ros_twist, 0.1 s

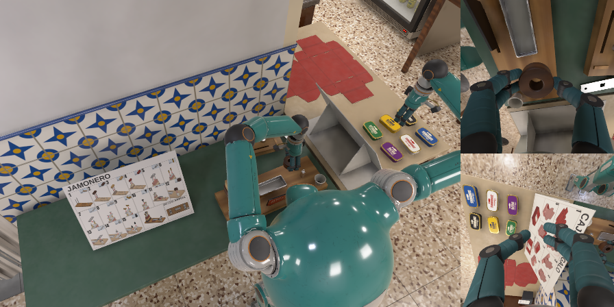R 268 -521 346, 1 1 -100, -27 96 1, 20, tips 0 -19 145, 12 18 147, -12 18 146. L 384 -130 144, -1 0 -100, 97 -23 -1, 45, tips 0 31 145, 12 -31 146, -12 -31 146. Base. Camera -244 409 1336, 53 -23 -82, -41 -91 -1

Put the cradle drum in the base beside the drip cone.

right_twist: {linear: {x: 0.000, y: 0.000, z: 0.000}, angular: {x: 0.00, y: 0.00, z: 0.00}}
right_gripper: {position: 0.020}
right_thumb: {thumb_x: 0.000, thumb_y: 0.000, thumb_z: 0.000}
right_index: {index_x: 0.000, index_y: 0.000, index_z: 0.000}
right_middle: {middle_x: 0.000, middle_y: 0.000, middle_z: 0.000}
left_twist: {linear: {x: -0.132, y: -0.173, z: -0.025}, angular: {x: 0.00, y: 0.00, z: 0.00}}
left_gripper: {position: 0.030}
left_thumb: {thumb_x: 0.000, thumb_y: 0.000, thumb_z: 0.000}
left_index: {index_x: 0.000, index_y: 0.000, index_z: 0.000}
left_middle: {middle_x: 0.000, middle_y: 0.000, middle_z: 0.000}
cmd_vel: {linear: {x: 0.000, y: 0.000}, angular: {z: 0.00}}
